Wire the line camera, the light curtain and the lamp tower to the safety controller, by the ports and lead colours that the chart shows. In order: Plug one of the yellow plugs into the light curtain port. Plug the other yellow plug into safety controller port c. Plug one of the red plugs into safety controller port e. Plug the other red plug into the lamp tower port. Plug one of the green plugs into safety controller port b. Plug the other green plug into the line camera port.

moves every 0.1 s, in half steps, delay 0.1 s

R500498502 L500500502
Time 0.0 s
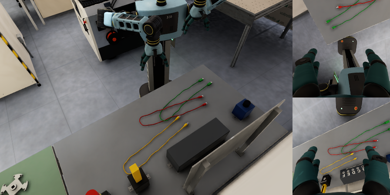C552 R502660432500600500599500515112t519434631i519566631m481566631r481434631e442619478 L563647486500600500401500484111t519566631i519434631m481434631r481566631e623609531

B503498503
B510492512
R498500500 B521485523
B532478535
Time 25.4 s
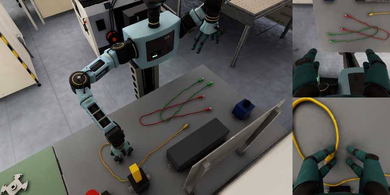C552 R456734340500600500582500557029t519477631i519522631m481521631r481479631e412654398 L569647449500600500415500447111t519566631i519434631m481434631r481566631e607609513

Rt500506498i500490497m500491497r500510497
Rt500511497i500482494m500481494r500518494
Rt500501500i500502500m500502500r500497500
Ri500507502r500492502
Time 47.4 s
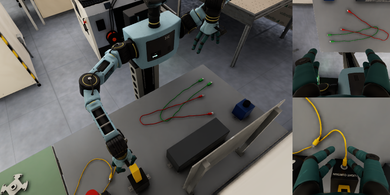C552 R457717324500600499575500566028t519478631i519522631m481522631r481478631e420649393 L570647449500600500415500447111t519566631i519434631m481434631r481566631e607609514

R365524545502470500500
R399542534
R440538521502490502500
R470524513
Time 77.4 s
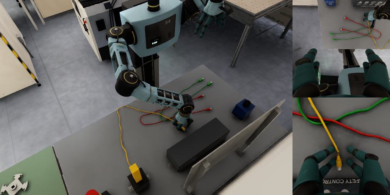C552 R539734380500600500586500551027t519478631i519521631m481521631r481478631e471644385 L570624449500600500415500447111t519566631i519434631m481434631r481566631e607586514

Rr500500499
hold
hold
R498502502
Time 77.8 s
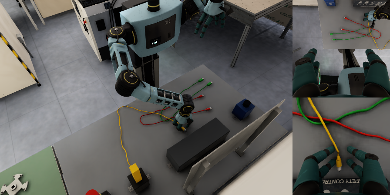C552 R539734380500600500586500551027t519478631i519521631m481521631r481478630e471644385 L570624449500600500415500447111t519566631i519434631m481434631r481566631e607586514

Rr500500501
hold
hold
hold
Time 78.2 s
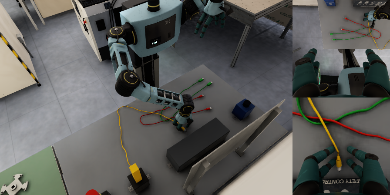C552 R539734380500600500586500551027t519478631i519521631m481521631r481478631e471644385 L570624449500600500415500447111t519566631i519434631m481434631r481566631e607586514

Ri500500499
hold
hold
Ri500500501
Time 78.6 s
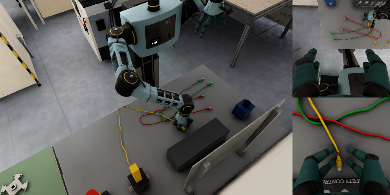C552 R539734380500600500586500551027t519478631i519521630m481521631r481479631e471644385 L570624449500600500415500447111t519566631i519434631m481434631r481566631e607586514

Ri500500501
hold
hold
hold
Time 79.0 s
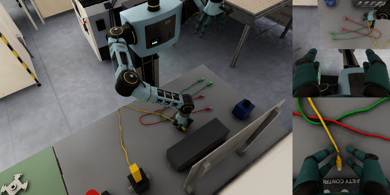C552 R539734380500600500586500551027t519478631i519521631m481521631r481478631e471644385 L570624449500600500415500447111t519566631i519434631m481434631r481566631e607586514

hold
hold
Ri500501500r500501500
hold
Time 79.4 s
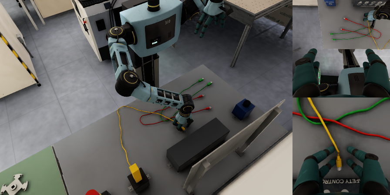C552 R539734380500600500586500551027t519478631i519521631m481521631r481478631e471644385 L570624449500600500415500447111t519566631i519434631m481434631r481566631e607586514

hold
hold
hold
hold
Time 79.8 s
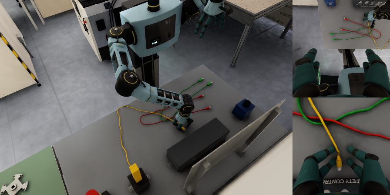C552 R539734380500600500586500551027t519478631i519521631m481521631r481479631e471644385 L570624449500600500415500447111t519566631i519434631m481434631r481566631e607586514

hold
hold
hold
hold
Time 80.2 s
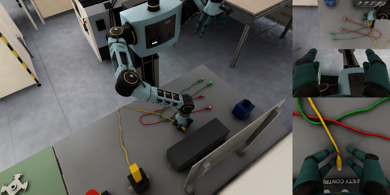C552 R539734380500600500586500551027t519478631i519521631m481521631r481479631e471644385 L570624449500600500415500447111t519566631i519434631m481434631r481566631e607586514

R496500498500496500500t500504500i500496500m500496500r500505500
R492496494500490500500i500495500
R490496492500486500500r500505500
R490496492500484500500t500504500i500495500m500496500r500505500
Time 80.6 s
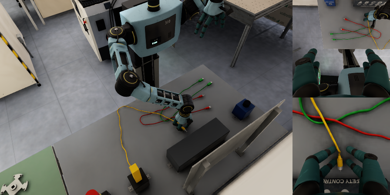C552 R539734380500600500584500554020t519481631i519518631m481518631r481483631e471643385 L570624449500600500415500447111t519566631i519434631m481434631r481566631e607586514

R492498494i500495500m500496500r500505500
Rt500504500i500495500m500496500r500505500
R496502500t500504500i500495500m500496500r500505500
R498506500t500504500i500495500m500496500r500505500
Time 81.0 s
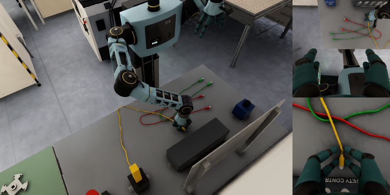C552 R538734379500600500581500558012t519485631i519513631m481515631r481487631e470643385 L570624449500600500415500447111t519566631i519434631m481434631r481566631e607586514

Rt500504500i500495500m500501500r500500499
R498506502t500504501i500495500
Rt500504501i500495500
Rt500504500i500495500
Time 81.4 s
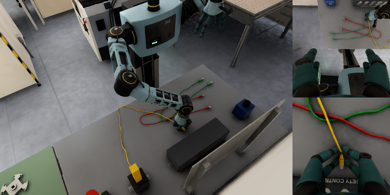C552 R538734379500600500581500558002t519490631i519508631m481515631r481487631e470644385 L570624449500600500415500447111t519566631i519434631m481434631r481566631e607586514

Rt500505500i500495500
Rt500506500i500494500r500499501
hold
Ri500498499r500499500
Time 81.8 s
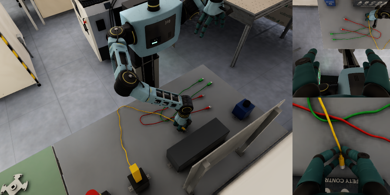C552 R538734379500600500581500558000t519492632i519507632m481516631r481486631e470643385 L570624449500600500415500447111t519566631i519434631m481434631r481566631e607586514

Rt500511495i500485493m500487496r500513496
Rt500519490i500474484m500476489r500524488
Rt500524486i500466477m500469483r500531482
Rt500522486
